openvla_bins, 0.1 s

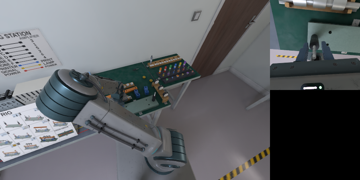R -107 122 770, 0 62 78, 85 -41 33, 34. Base. Head -9 52. Camera 770, 0 -62 -78

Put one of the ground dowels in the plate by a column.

126 118 120 128 126 125 57 128 128 128 128 128
